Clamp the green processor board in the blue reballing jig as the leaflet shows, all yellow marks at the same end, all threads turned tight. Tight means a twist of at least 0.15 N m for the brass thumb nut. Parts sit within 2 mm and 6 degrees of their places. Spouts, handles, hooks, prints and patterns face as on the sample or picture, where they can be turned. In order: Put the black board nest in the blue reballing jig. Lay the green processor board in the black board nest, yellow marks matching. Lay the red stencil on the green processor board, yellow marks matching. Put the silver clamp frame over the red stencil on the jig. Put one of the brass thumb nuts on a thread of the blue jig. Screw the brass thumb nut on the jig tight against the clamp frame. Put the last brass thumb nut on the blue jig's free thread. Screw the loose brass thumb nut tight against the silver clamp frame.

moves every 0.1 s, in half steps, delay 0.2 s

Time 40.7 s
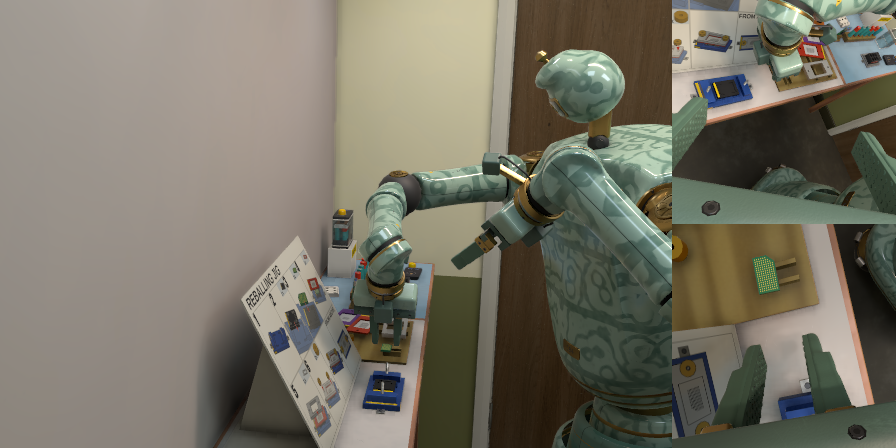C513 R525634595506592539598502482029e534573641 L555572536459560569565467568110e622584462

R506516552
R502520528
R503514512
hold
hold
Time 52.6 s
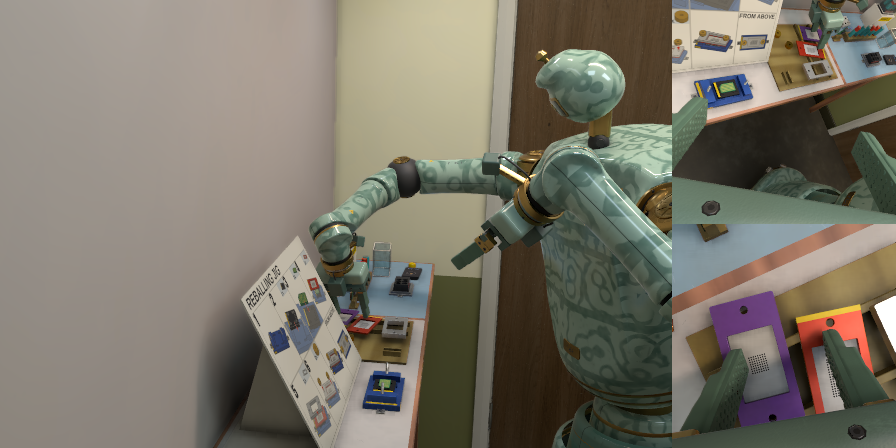C513 R509643653522592533593491463058e540572689 L555572536459560569565467568110e622584463

R508484492501502504500
R520484481504502507500
R527490473504500509500
R530498470502500510500
R530504470502500508500
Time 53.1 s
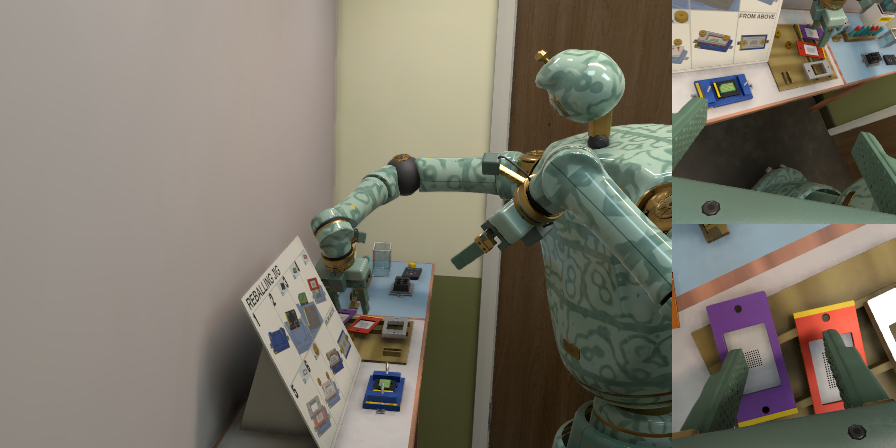C513 R510640651520592534592494462058e540571689 L555572536459560569565467568110e622584463

R527504473503500505500
R517500484
hold
hold
hold
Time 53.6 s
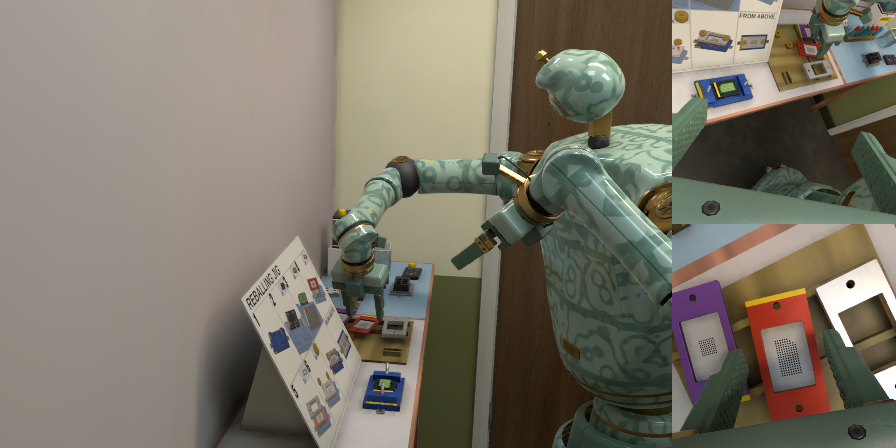C513 R517640644514592536593501462058e539572688 L555572536459560569565467568110e622584463

R500508500500500500497
R500518500
R500518500
R500512500
R500506500
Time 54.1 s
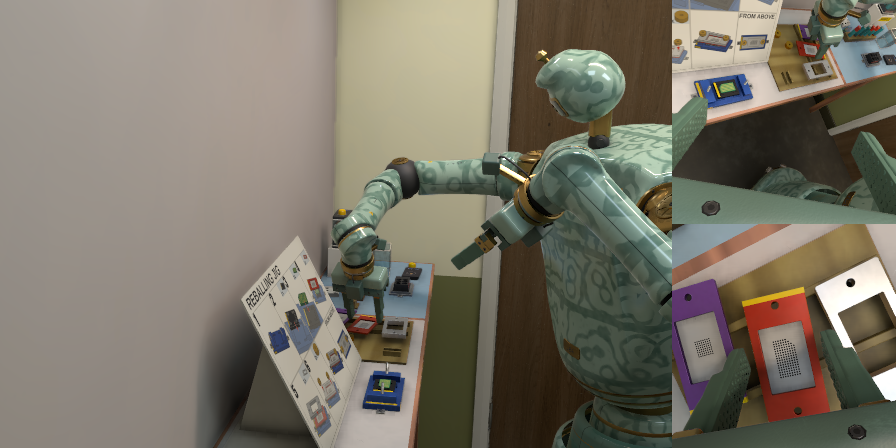C513 R517642644514592536593501462055e539573687 L555572536459560569565467568110e622584463

R500502500
hold
R500498500500500502491
hold
hold
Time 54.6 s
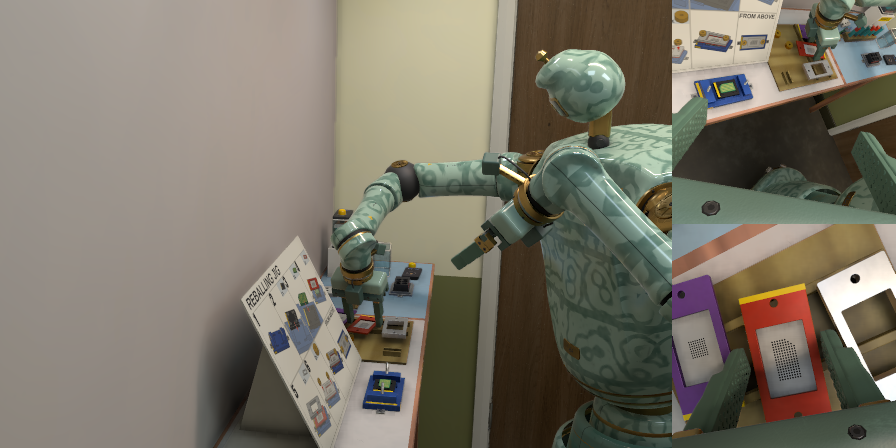C513 R516644644514592536593501462055e539574687 L555572536459560569565467568110e622584463

hold
R502500501500500500496
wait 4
R501478498
R502458491500496500500
R511454467500478500500
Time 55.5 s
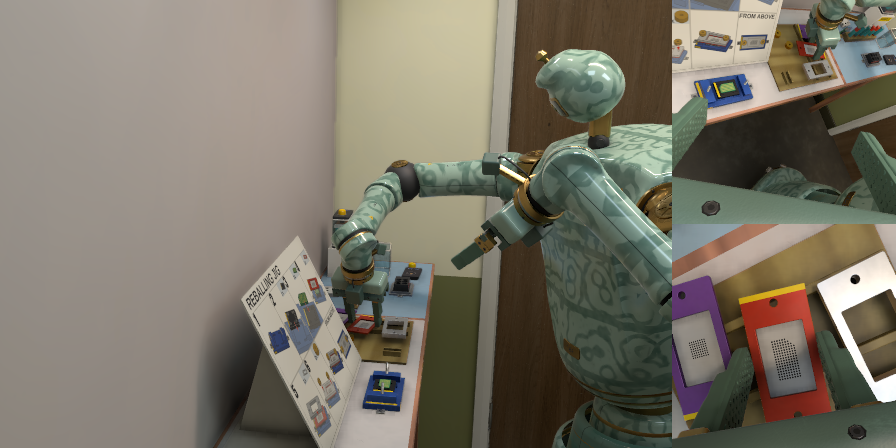C513 R517644644514592537593501462049e539574687 L555572536459560569565467568110e622584463

R518462445500460498500
R519474438500444498500
R518488445500434498500
R517494451498430500500
R515496451498430500500
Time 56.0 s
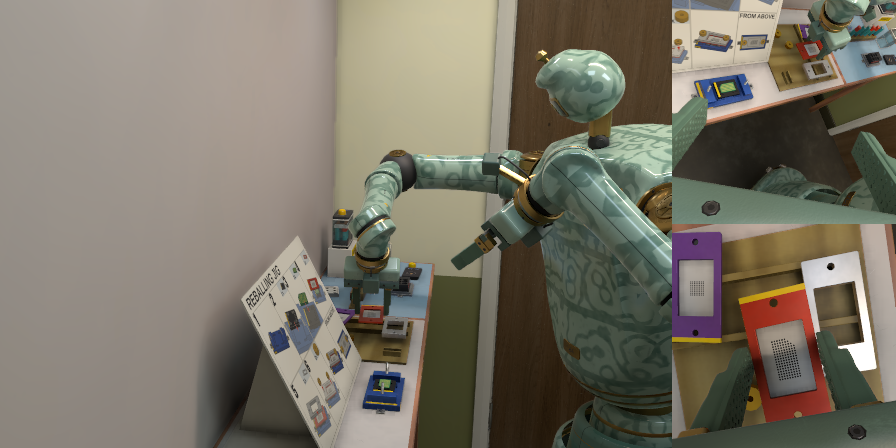C513 R520634633501592539600501496049e536567681 L555572536459560569565467568110e622584463

R515498451500430498500
R515498451500430498500
R514498452498430500500
R514498452498430500500
R511496448500428500500
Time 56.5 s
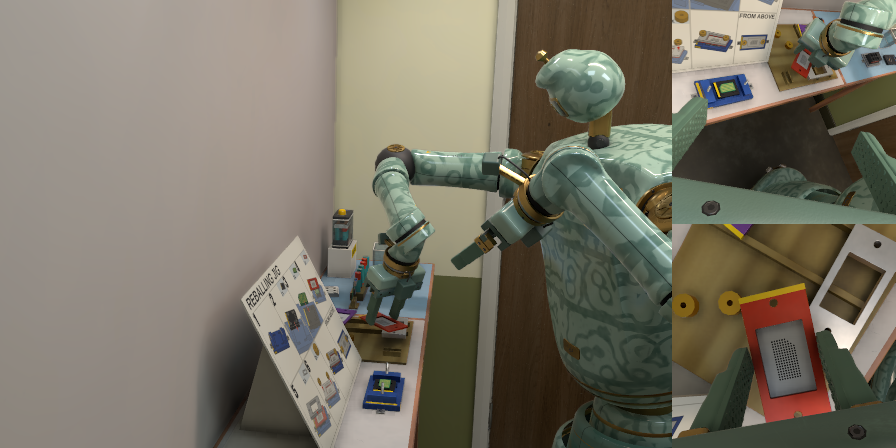C513 R524634619477592531580500560049e534563672 L555572536459560569565467568110e622584463

R508496447500428500500
R507498449500430498500
R507498449498430499500e500488490
R503498450498430500500
R500498449498430500500
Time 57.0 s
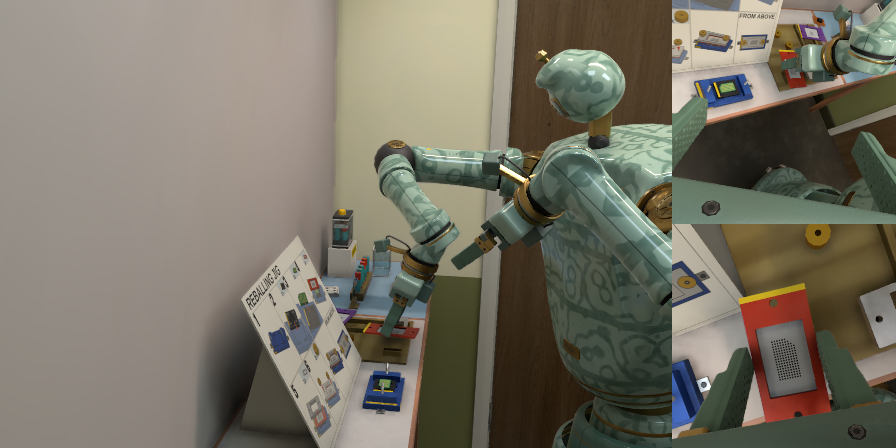C513 R526633605463592510524499597049e533560666 L555572536459560569565467568110e622584463

R500498449498430500500
R499498451498430500500
R495498450498432500500
R493498450498432500500
R495498450498430500500
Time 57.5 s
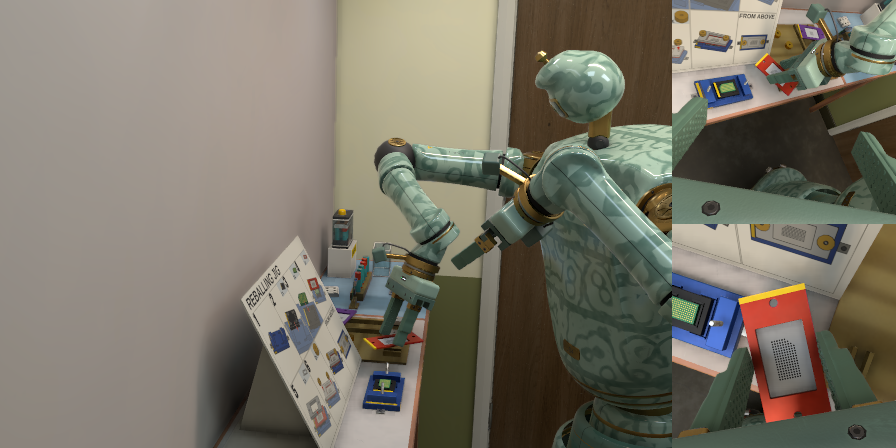C513 R526633590464592484458499591049e533559666 L555572536459560569565467568110e622584462

R493498450498430500500e500498490
R492498448498430500500
R492498446498432500500
R491500443498442500500
R490502441498454500500
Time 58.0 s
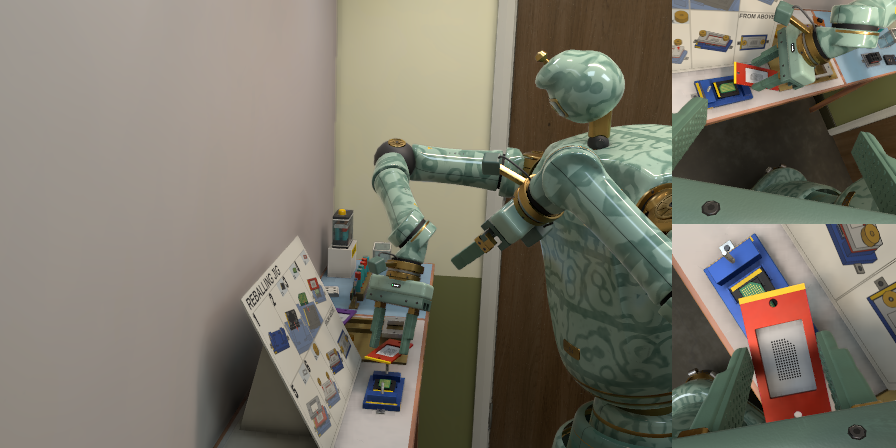C513 R523633576481592465411498545049e533559664 L555572536459560569565467568110e622584462

R493506450500472500500
R497510468500490500500
R498506484
R499500496
hold
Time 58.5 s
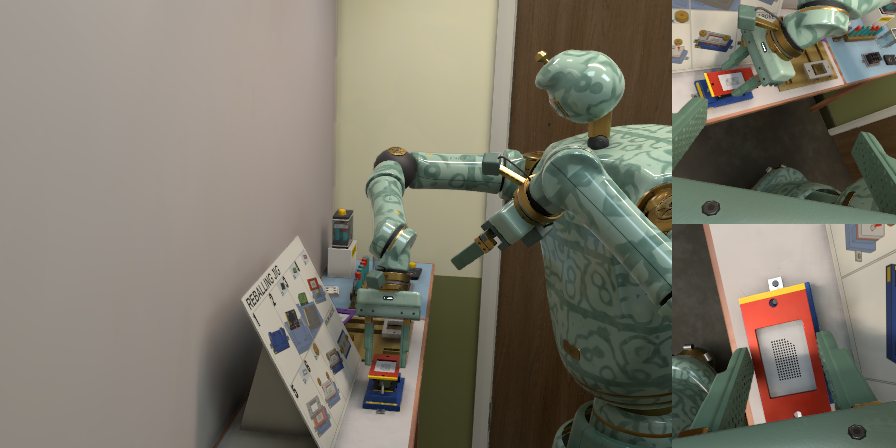C513 R521635563492592461401499517049e532562654 L555572536459560569565467568110e622584462

hold
R500500502
R500506500
R502510500
R502510500500498500500
R502508501
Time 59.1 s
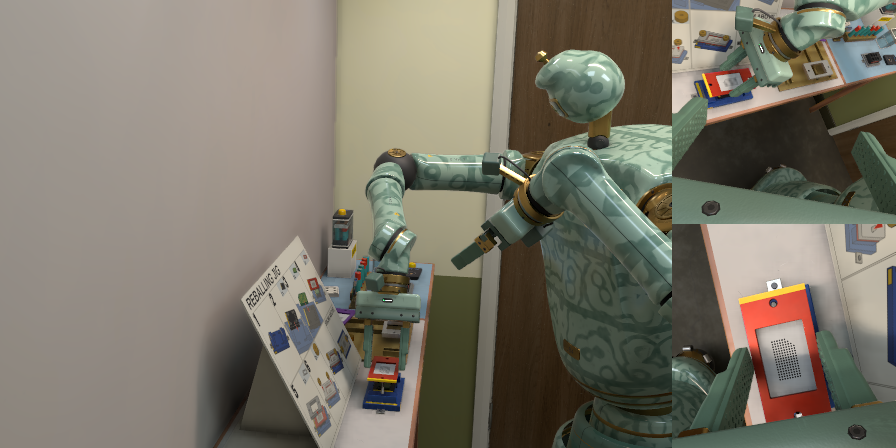C513 R521636563492592461402499517049e532563653 L555572536459560569565467568110e622584462

R502508501
R500510502
R500510500
R502510500
R502508500
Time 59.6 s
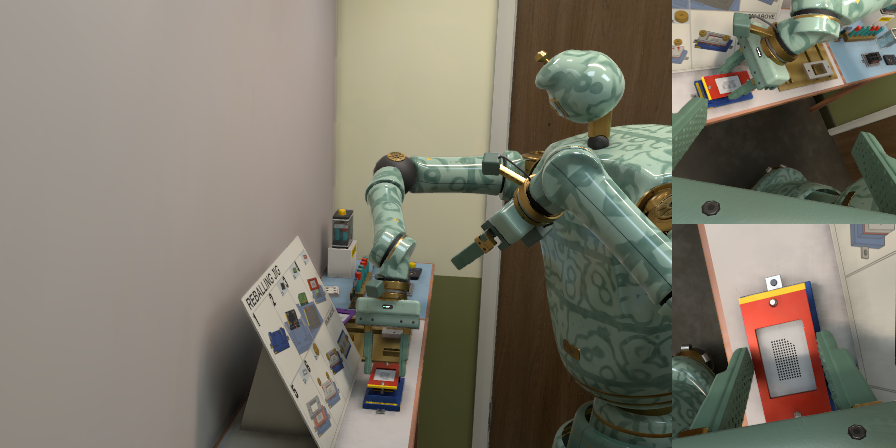C513 R521639563492592461401499516049e532565653 L555572536459560569565467568110e622584462

R500508502
R500510502
R500508500
hold
hold
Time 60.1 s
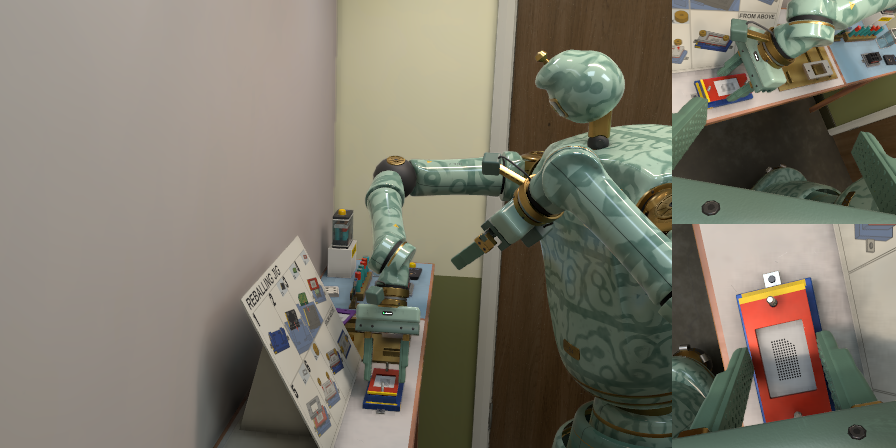C513 R521642563492592461401499517049e532567652 L555572536459560569565467568110e622584462

R502500500500500500510
R502500500500500500509
hold
hold
hold
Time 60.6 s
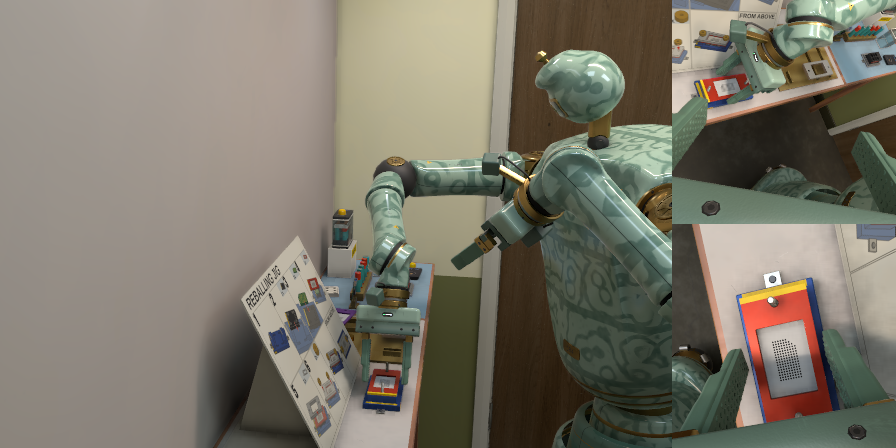C513 R521642563493592461401499516058e532567652 L555572536459560569565467568110e622584462

hold
R501480504
R501462512
R506460544
R512468579
R516480603502500500500
R516492615e520480604
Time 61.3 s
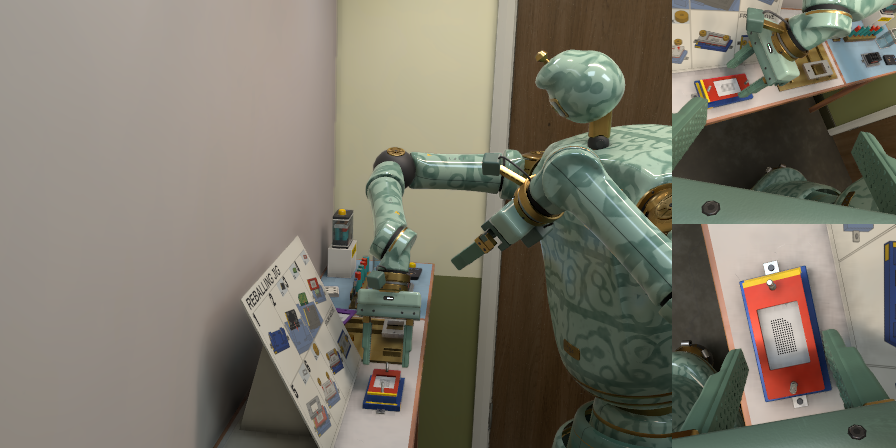C513 R522635570492592461401499517058e532563657 L555572536459560569565467568110e622584462

R517498619e529484610
R520502621502498500500
R520502621
R517502619
R517502619501498498500
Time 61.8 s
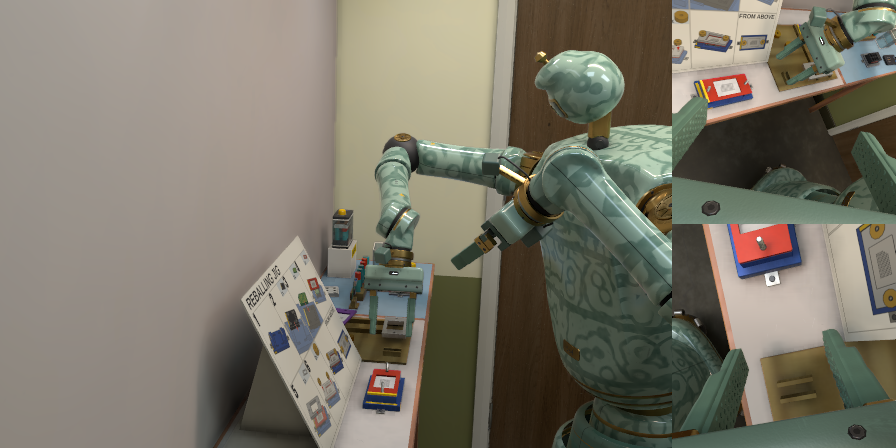C513 R527634601492592462401498516058e539559686 L555572536459560569565467568110e622585462

R516504615
R515506601e575506577
R515510581
R510518553
R505522530e523520519
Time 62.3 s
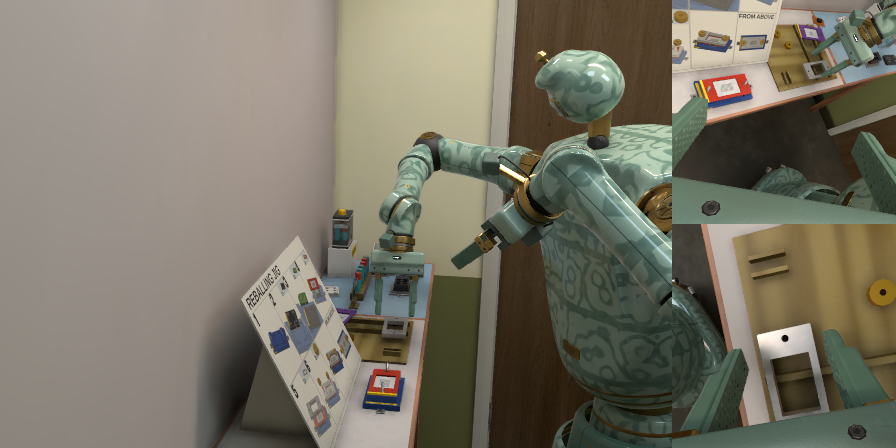C513 R531635631493592462401499515058e559560714 L555572536459560569565467568110e622584462

R501516512e508516506
hold
hold
hold
R500512500
R500524500502498501500
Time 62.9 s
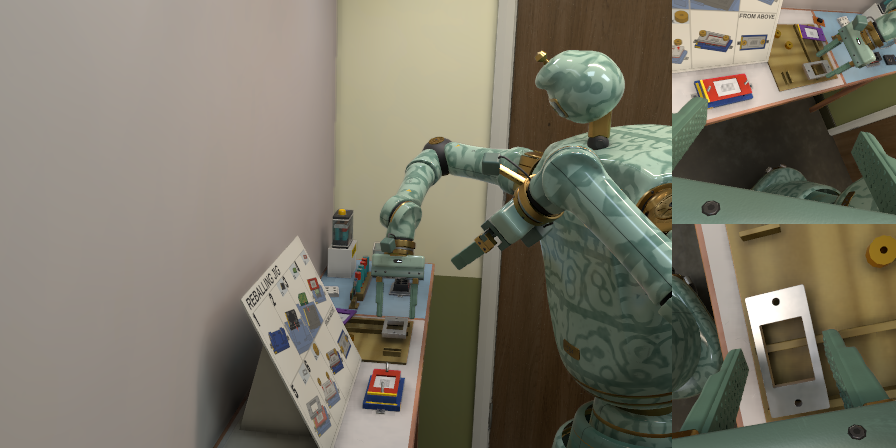C513 R532638637493592462401499515058e565564719 L555572536459560569565467568110e622584462

R500524500
R500520500500500500500
hold
R502502501
hold
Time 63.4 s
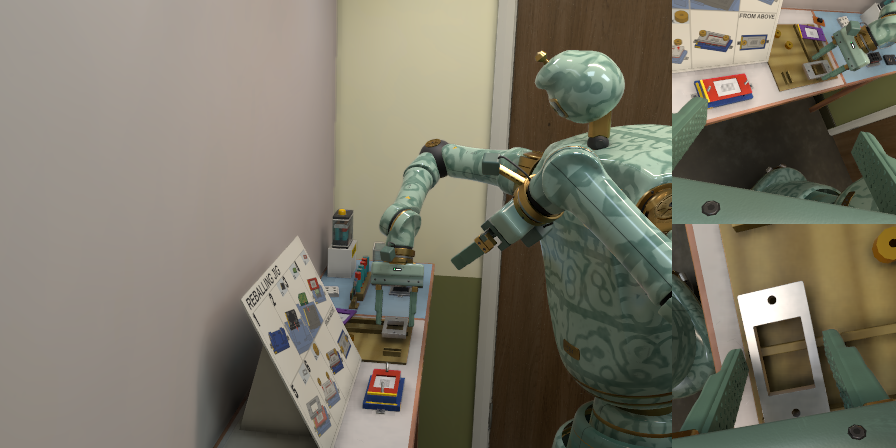C513 R531644637493593463401499514058e563565717 L555572536459560569565467568110e622584462

R502500500500500500487
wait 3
R500498500500500500494
hold
hold
R500480498
R500462492
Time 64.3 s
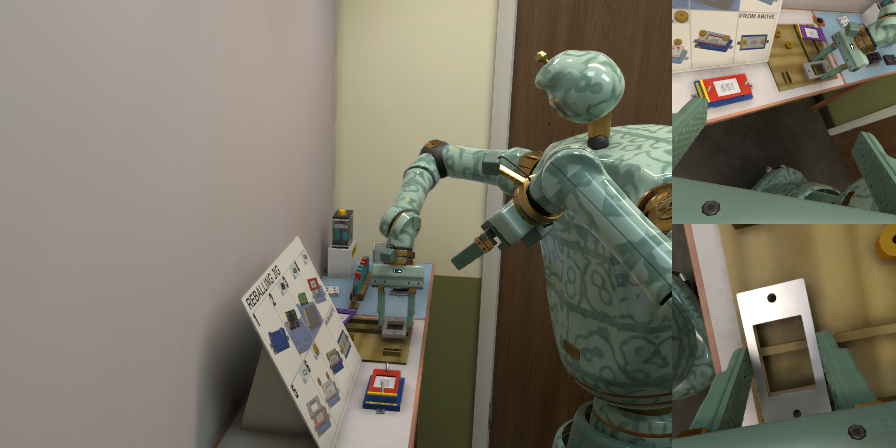C513 R532644637494593463401499514049e563565717 L555572536459560569565467568110e622584462

R497456462
R490460428
R486472403
R485486391e420486410
R486494384498502500500e425490398
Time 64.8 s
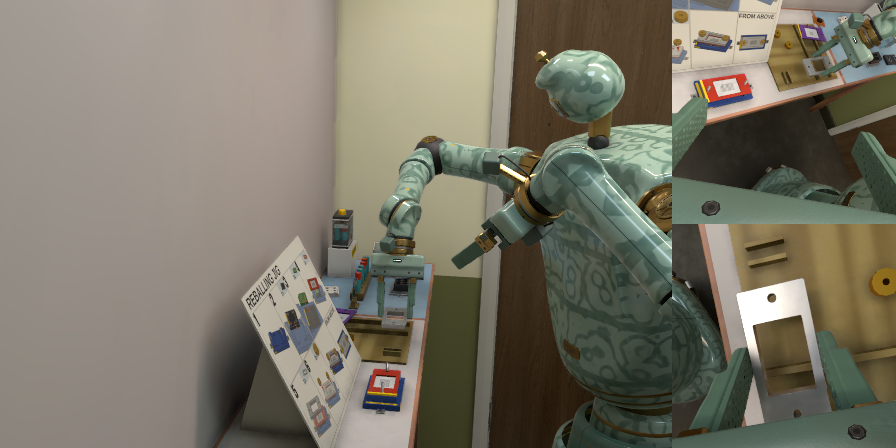C513 R530636628493593463401499514049e557562713 L555572536459560569565467568110e622584462

R485494382e435496394
R486496384e446502391
R486498384
R484494385499502502500
R485496389
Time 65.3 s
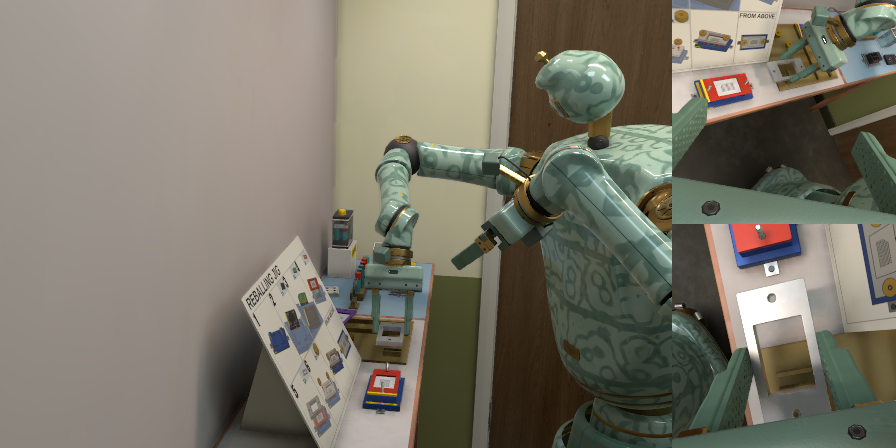C513 R526634597494593463401499515049e538560685 L555572536459560569565467568110e622584463

R487498400
R489500418
R491504445
R494508466
R497506486
